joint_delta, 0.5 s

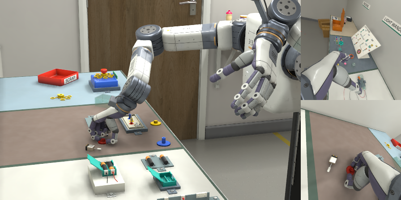R joints 84 29 -105 98 -134 86 -55, 598 -138 -3, 10 9 -99, 70 -71 0, 15, tips 17 25 107, 17 65 108, 6 44 74, -10 40 66, -21 39 60. L joints 3 85 36 129 60 -105 135, 446 473 350, 77 -12 -63, 2 -98 21, 96, tips 15 12 123, 21 -106 124, 4 -106 125, -13 -107 122, -28 -104 102. Torso joints 619. Base. Camera 853 1369 652, -25 -92 -31, -96 26 1

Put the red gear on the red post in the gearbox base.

R511503509508515520505485t500506497i501494496m500500494r500500495l501501495 L500499500500500500500500
